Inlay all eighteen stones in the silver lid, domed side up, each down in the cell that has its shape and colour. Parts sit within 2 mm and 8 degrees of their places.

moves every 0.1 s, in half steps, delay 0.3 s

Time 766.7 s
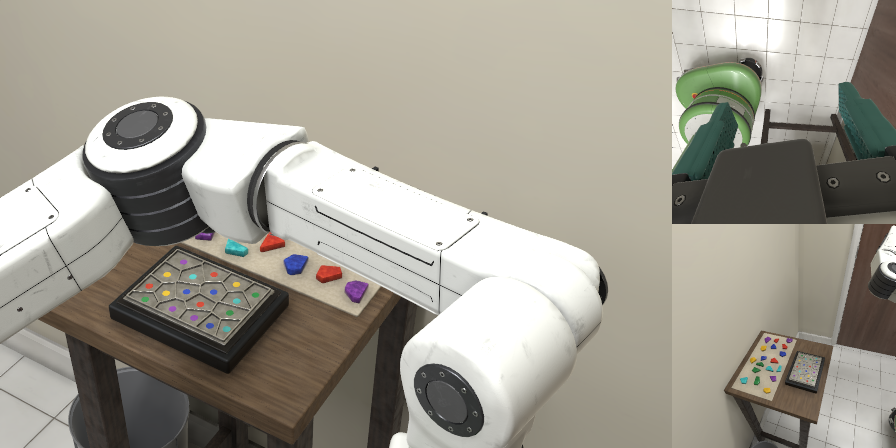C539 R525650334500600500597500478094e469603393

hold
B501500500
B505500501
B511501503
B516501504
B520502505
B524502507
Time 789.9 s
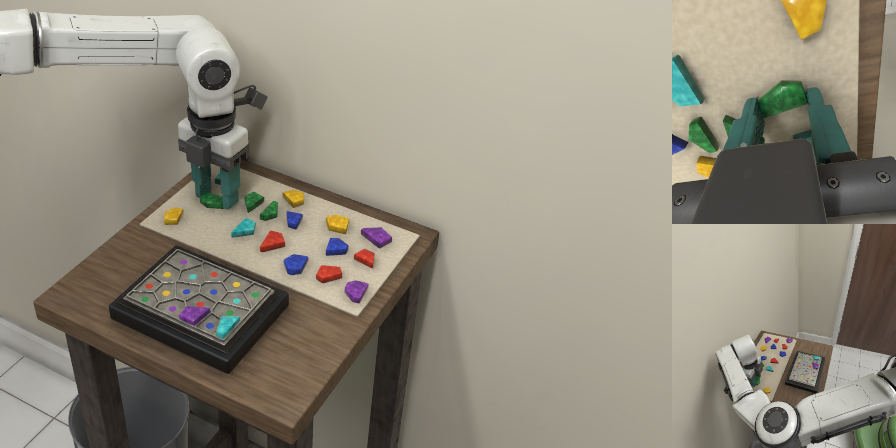C539 R463707520501600500415501552041e384635498

R500500500
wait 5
R498502501
hold
R498502501500500500500
hold
hold
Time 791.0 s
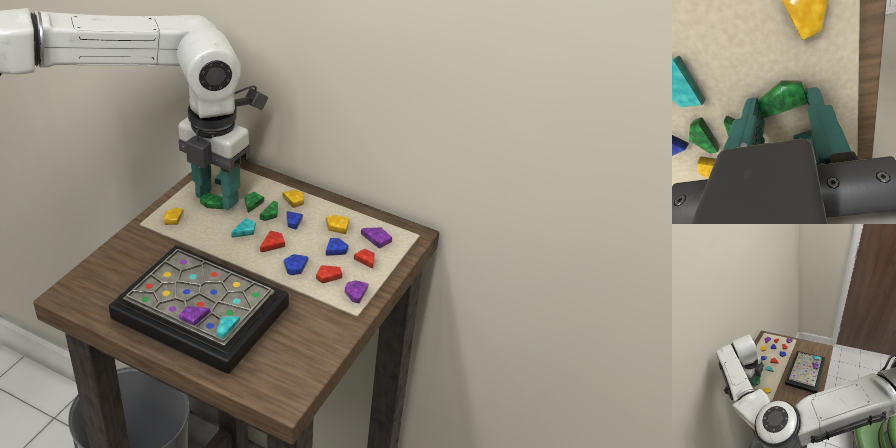C539 R463707520500600500415500552041e384635498

R500488500
R500474497
R503462479e496474501
R507458455e493470501
R512462424e498476501
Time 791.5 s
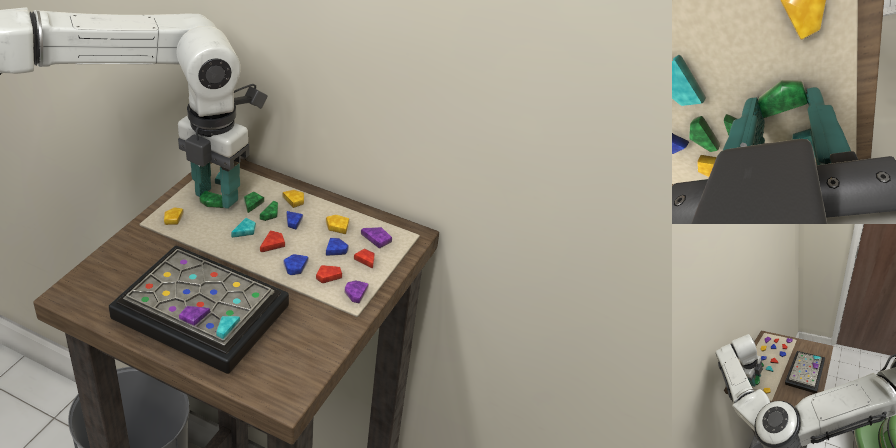C539 R463705519500600500415500552041e384633498

R517470399498498501500e504484502
R522474383e515484503
R522480374499498498500e528486502
R524486370500498500500e539492503
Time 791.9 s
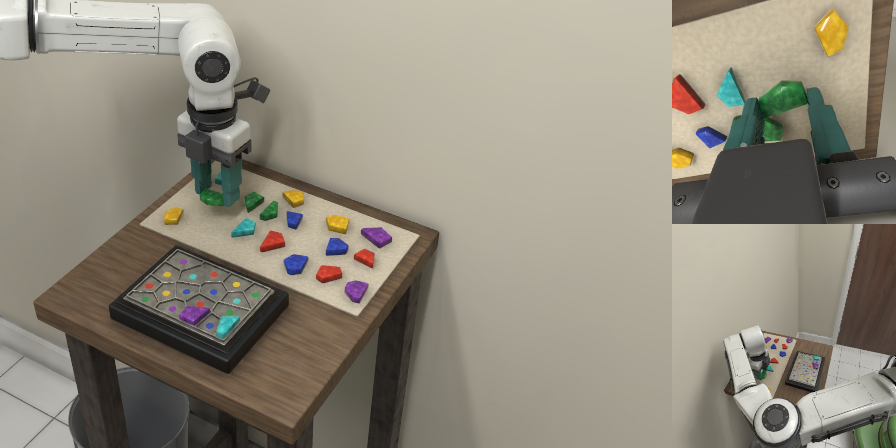C539 R466697505500600501414500552041e384628498

R523490371498496501500e548496504
R522494377e555500503
R518500388e558506501
R517502405499498498500e554506499
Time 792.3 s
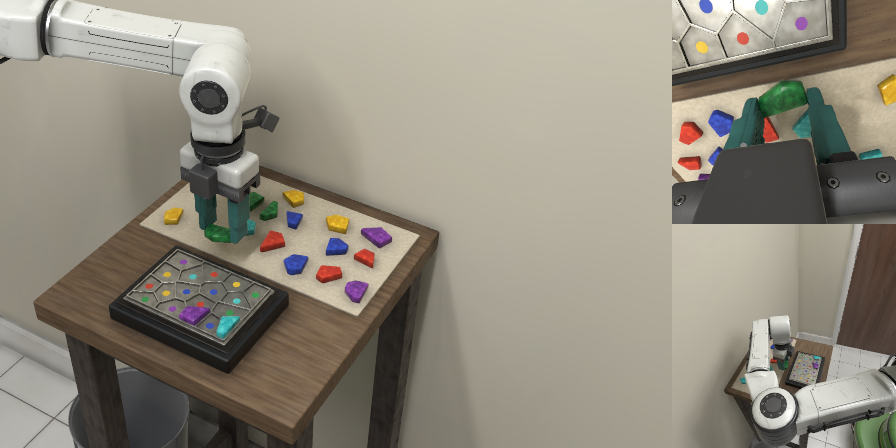C539 R471694478500600501413500550041e391626499

R514506423
R509510445500498500500
R506508466
R503506485
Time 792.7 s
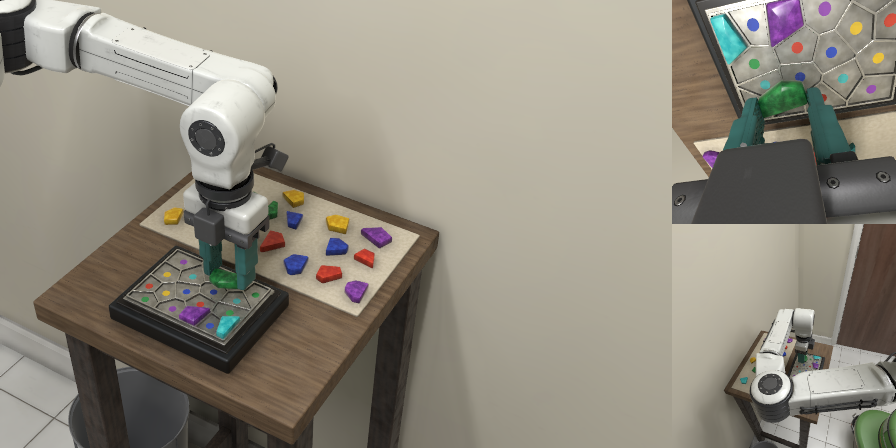C539 R475694456501600500413500549041e403627499

R502502496
hold
hold
R501506502
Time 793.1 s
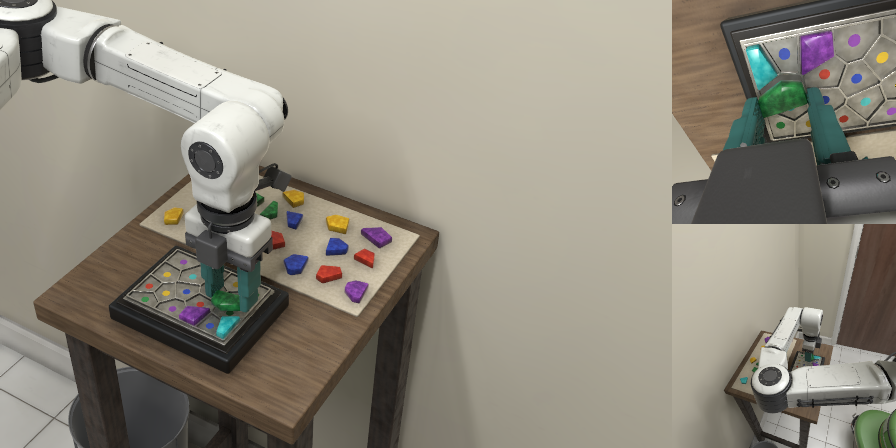C539 R475696453500600500412500548041e407628499

R501514502
R500516500
R500512500
R500508500
R500506500500498500510
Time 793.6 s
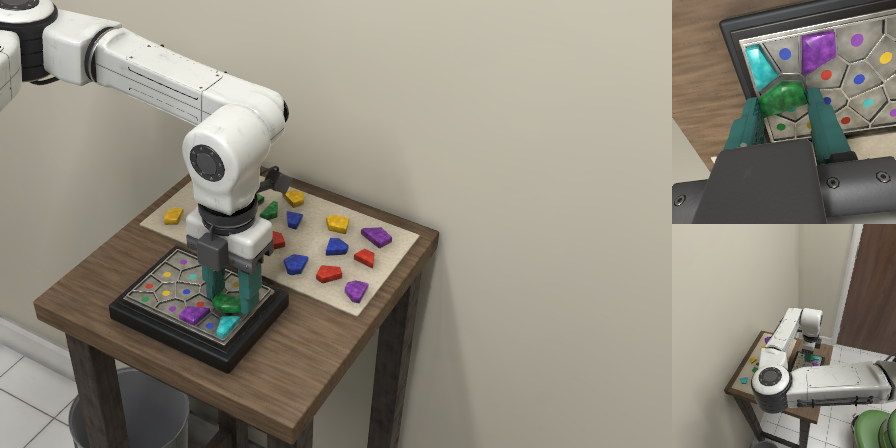C539 R476698454500600500412500548041e407630498

R499504498500498500503
R500502500500500500500
R500500500
hold
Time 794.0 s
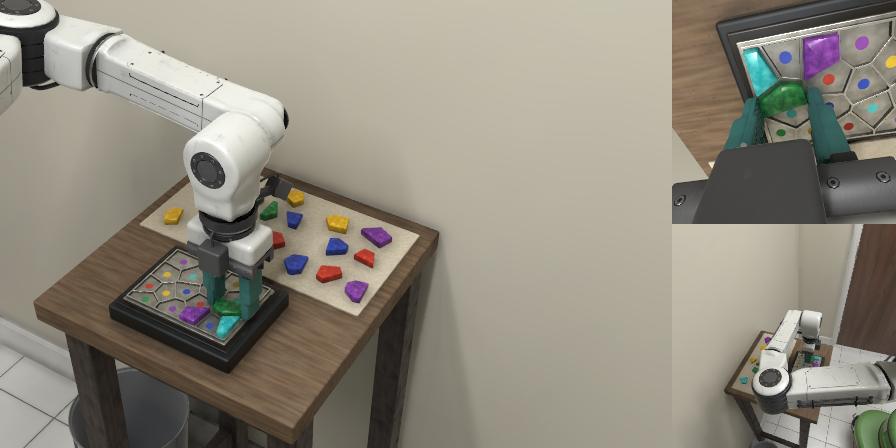C539 R476699454500600500412500547041e407631498

hold
hold
hold
hold
hold
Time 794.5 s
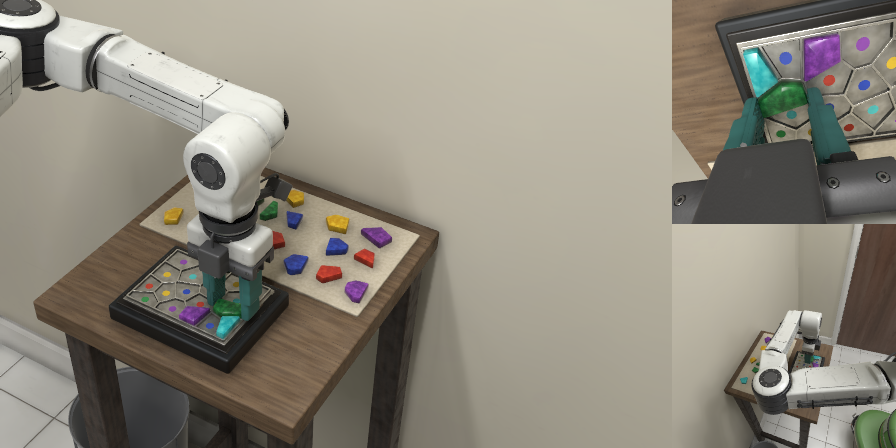C539 R476699454500600500412500548044e407631498

R499486498
R503474503500498500486
R521470516500484500500
R543472532500466500500e523482496
R568482550500448500500e533490496
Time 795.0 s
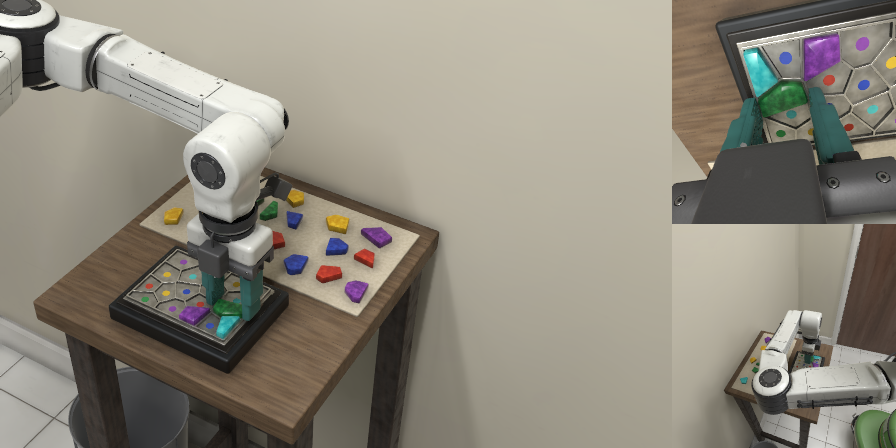C539 R476698453500600500412500548040e407630498

R588492565500432500500e546498493
R601504574500420500500e562504487
R605508579500416500500e571508482
R604514577502412499500e573516478
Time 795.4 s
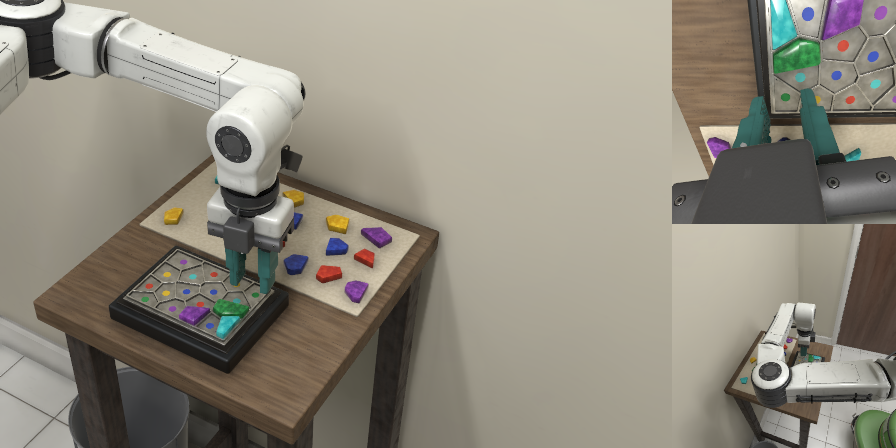C539 R486693462500600500402500521030e414628497

R593518571502412499500e573516475
R579520559502420499500e560514476
R563520547502432499500e549512477
R544520531502450499500
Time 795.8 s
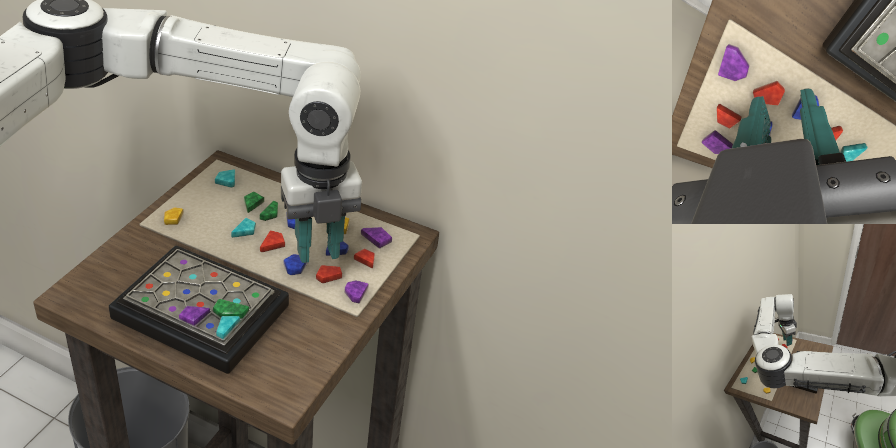C539 R507695478499600499408499460030e429630493

R525520518502466499500
R512510508502482499500
hold
hold
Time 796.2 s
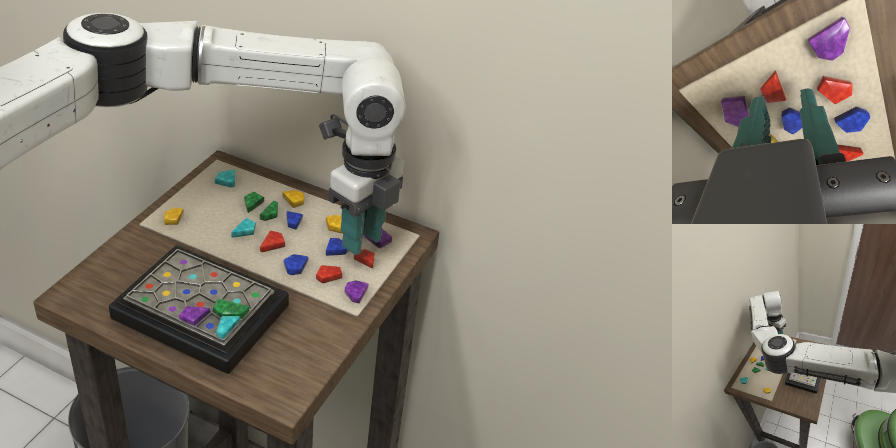C539 R519699487500600499435499424030e437633489

hold
R500516503500496500500
R500532503500492500500
R501534502
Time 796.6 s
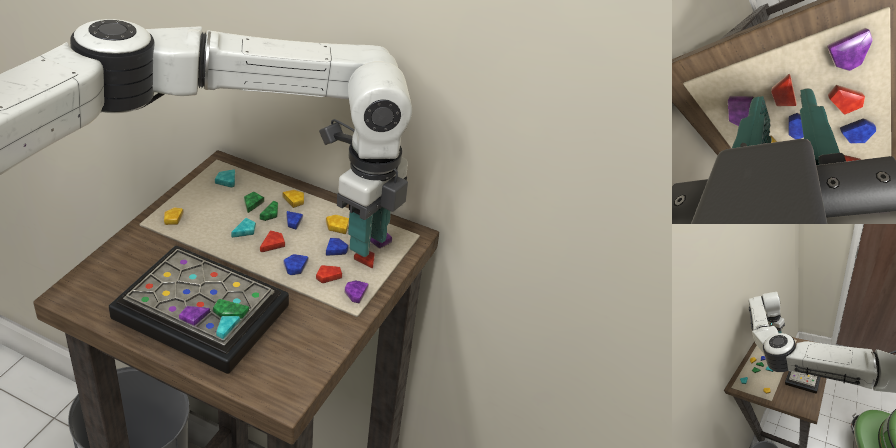C539 R520700487500600500438500421030e438633489

R500526500
hold
hold
R500500500
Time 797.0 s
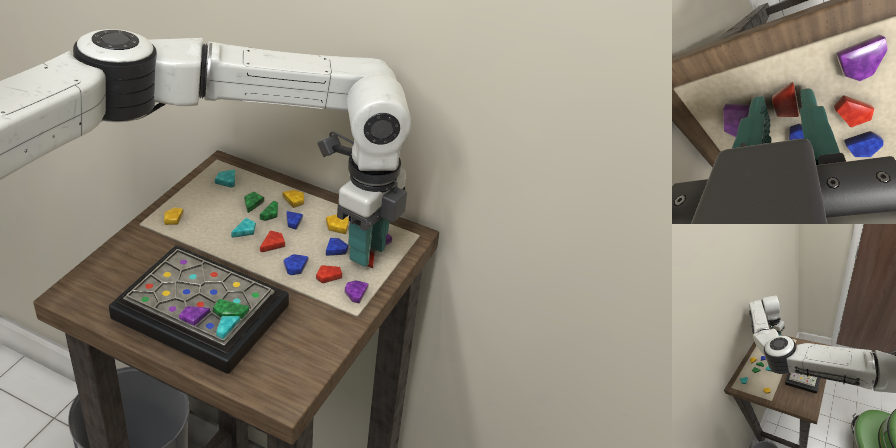C539 R520707488500600500441500419030e438637489

R500500500500500500484
hold
hold
hold
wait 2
